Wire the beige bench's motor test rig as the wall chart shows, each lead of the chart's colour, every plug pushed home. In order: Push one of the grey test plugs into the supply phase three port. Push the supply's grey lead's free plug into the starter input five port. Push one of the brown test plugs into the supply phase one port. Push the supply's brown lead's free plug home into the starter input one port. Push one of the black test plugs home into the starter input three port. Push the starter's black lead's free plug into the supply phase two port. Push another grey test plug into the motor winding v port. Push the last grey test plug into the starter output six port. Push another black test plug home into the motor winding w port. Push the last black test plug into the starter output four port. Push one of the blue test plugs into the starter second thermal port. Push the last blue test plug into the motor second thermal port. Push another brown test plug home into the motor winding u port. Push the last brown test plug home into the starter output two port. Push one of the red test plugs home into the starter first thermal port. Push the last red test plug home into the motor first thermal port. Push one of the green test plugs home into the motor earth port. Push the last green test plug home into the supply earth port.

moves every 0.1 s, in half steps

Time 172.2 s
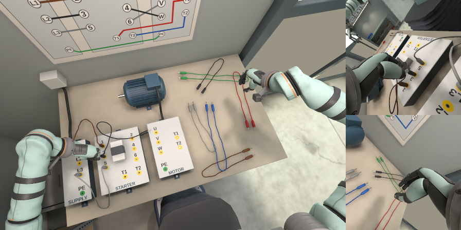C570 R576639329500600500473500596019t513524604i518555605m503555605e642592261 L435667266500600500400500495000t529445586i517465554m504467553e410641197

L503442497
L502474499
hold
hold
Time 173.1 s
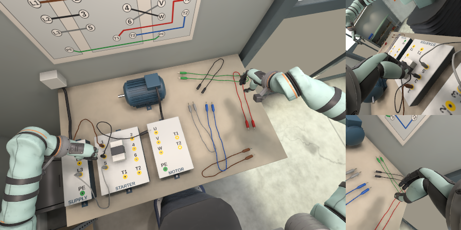C570 R576639329500600500473500596019t513524604i518555605m503555605e642592261 L435662266500600500400500495000t529445586i517465554m504466553e410636198

Lt499511509i500504521m500500502
Lt497534519i500489544m501499504
Lt489552518i498457549m501498507
Lt489551509i497445532
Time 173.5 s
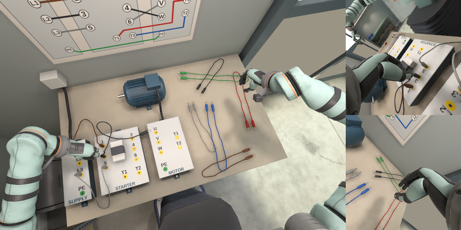C570 R576639329500600500473500596019t513524604i518555605m503555605e642592261 L435662266500600500400500495000t527472604i517458596m505465557e410636198

Lt488538500i496455509m500499504
Lt491521496i497477497m500499503
Lm500499502
hold
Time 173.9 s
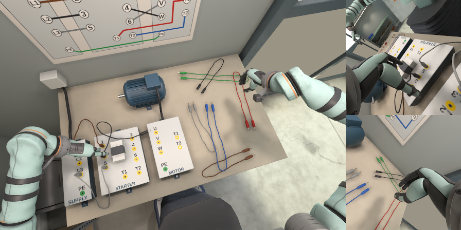C570 R576639329500600500473500596019t513524604i518555605m503555605e642592261 L435662266500600500400500495058t514509604i513412604m505464562e410636198

hold
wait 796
L504496498t500498501i500502501
L516490508t500489501i500510501
L531486518500498500500t500484501i500516501
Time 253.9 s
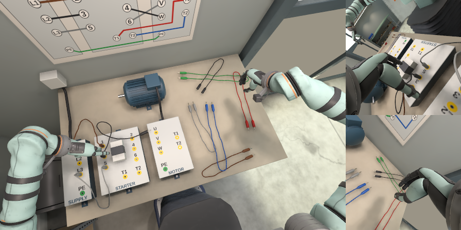C570 R576639329500600500473500596019t513524604i518555605m503555605e642592261 L437661267500600500400500495057t513508604i513414605m505463562e410636199

L539486521496488500500i500511501
L540486523493476499500t500489500i500510500
L537490522488462496500t500488500i500512500e509508518
L534494521485452495500t500487500
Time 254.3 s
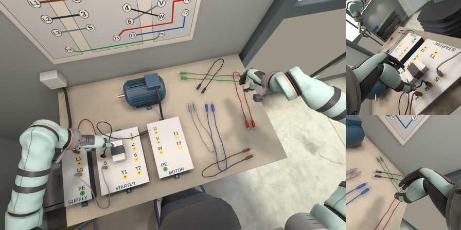C570 R576640330500600500473500596019t513524604i518555605m503555605e642592261 L445659272502600494403500477032t513492605i513430606m505463562e412636204

L532496519484446493500t500489500i500511500
L531496518486444493500t500491500i500508500
L528496516487442490500t500492500
L527498517487444488500t500497500i500505500
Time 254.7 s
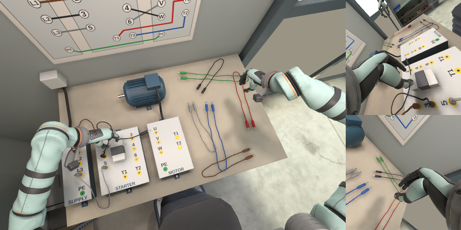C570 R576640329500600500473500596019t513524604i518555605m503555605e642592261 L452659277512598485421500438015t513480605i513441606m505463562e412637203

L528498516488444487500t500497500
L528498515490444487500t500494498i501508498m500500499
L525500514491444484500t500499500i500501500m499500500
L525502514493444483500t499500500m500500501e497510488
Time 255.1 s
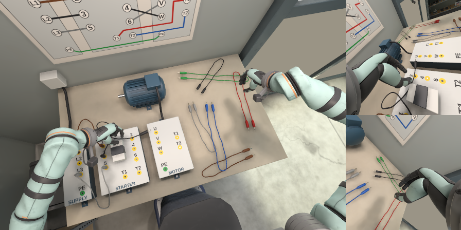C570 R576640329500600500473500596019t513524604i518555605m503555605e642592261 L459659281529595485454500411007t513475604i514447605m505463562e411636201

L528504515495444483500m500500501e500514489
L528506515497442482500i499499500e501512491
L526510511499442481500
L525516509499444483500
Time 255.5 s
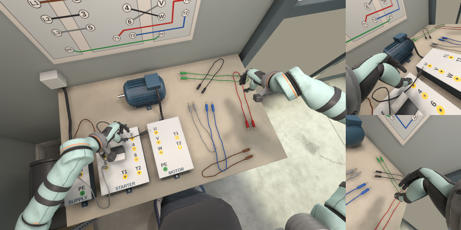C570 R576640329500600500473500596019t513524604i518555605m503555605e642592261 L465661285545589498497500400010t512477604i513445605m505464563e410639198

L525520509501444482500
L525526509504446483500
L522530506505454487500
L519532505504464490500
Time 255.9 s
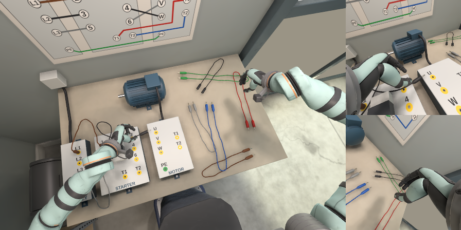C570 R576640329500600500473500596019t513524604i518555605m503555605e642592261 L471667288552583520535500406010t512477604i513445605m505464563e412645198

L518532506502480495500
L516532507
L510520503
hold
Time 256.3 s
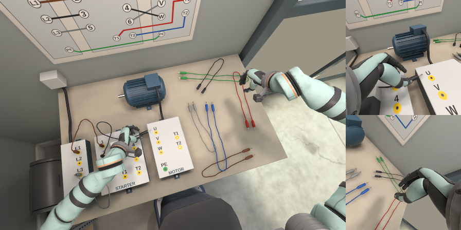C570 R576640329500600500473500596019t513524604i518555605m503555605e642592261 L474674289552582525543500410010t512477604i513445605m505464563e416652199

hold
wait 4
L499496498
hold
hold
